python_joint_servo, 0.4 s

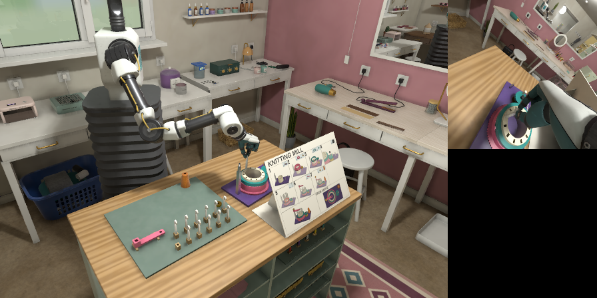R joints 19 34 89 55 -73 -31, 517 -367 959, 6 2 -100, 86 51 6, 0, tips 15 39 124, 16 54 125, 7 45 62, -10 43 56, -22 42 50. Torso joints 446. Base. Camera 224 -1509 1672, 14 85 -51, 99 -15 2
arm.servo_j([0.334, 0.599, 1.557, 0.955, -1.280, -0.541])
arm.gripper.move(0.000)
arm.move_thumb(0.015, 0.039, 0.124)
arm.move_index(0.016, 0.054, 0.125)
arm.move_middle(0.007, 0.045, 0.062)
arm.move_ring(-0.010, 0.043, 0.056)
arm.move_little(-0.022, 0.042, 0.050)
torso.move(0.446)
base.move(0.000, 0.000, 0.000)

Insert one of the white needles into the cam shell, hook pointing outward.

arm.servo_j([0.347, 0.576, 1.523, 0.932, -1.290, -0.558])
arm.move_thumb(0.016, 0.048, 0.121)
arm.move_index(0.017, 0.046, 0.123)
